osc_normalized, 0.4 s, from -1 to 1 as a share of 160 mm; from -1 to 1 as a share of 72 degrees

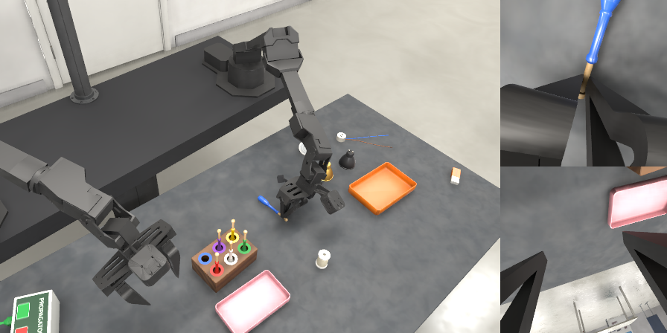R 572 -241 157, 42 19 -89, -5 98 18, 66. L 549 146 14, -7 -35 -93, -4 94 -35, 4. Camera 919 -405 855, -47 51 -72, 70 72 6

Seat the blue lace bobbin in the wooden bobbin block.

[0.000, 0.000, 0.000, 0.000, 0.000, 0.000, -1.00, 0.007, -0.002, 0.040, 0.001, -0.007, 0.005, 1.00]
